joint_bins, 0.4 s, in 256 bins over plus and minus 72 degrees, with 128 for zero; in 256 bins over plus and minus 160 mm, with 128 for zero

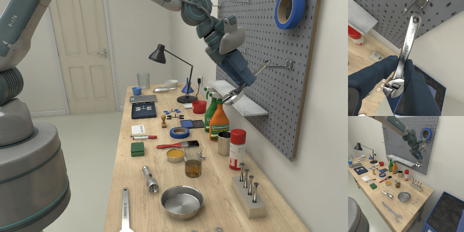R joints 51 32 86 -13 24 164, 491 -599 460, 32 -53 -78, -48 -80 36, 20. Torso joints 448. Camera -217 -880 644, 73 58 -37, 61 -79 -3

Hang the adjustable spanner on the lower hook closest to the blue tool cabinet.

129 129 136 135 108 127 0 128
